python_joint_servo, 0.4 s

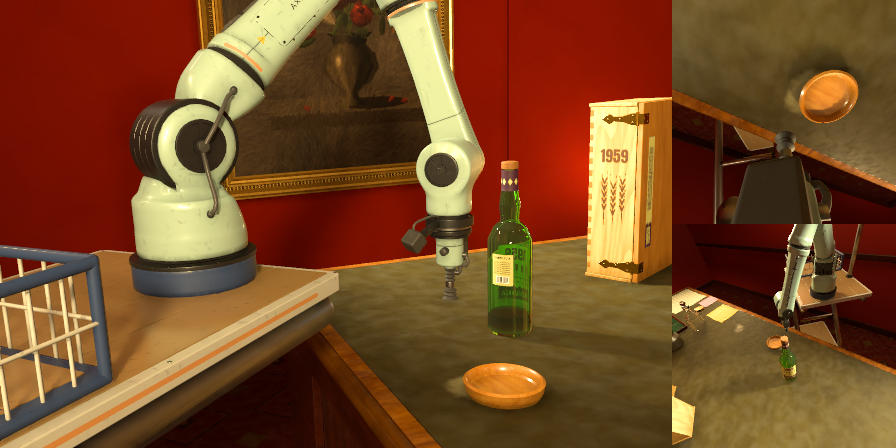R joints 29 41 -19 128 45 18 -87, 485 -354 127, 0 0 -100, 0 -100 0, 40. Camera -445 -675 441, 86 47 -19, 47 -88 -5
arm.servo_j([0.500, 0.717, -0.330, 2.234, 0.781, 0.307, -1.512])
arm.gripper.move(0.040)

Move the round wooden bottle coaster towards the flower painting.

arm.servo_j([0.703, 0.886, -0.285, 2.053, 0.786, 0.312, -1.648])
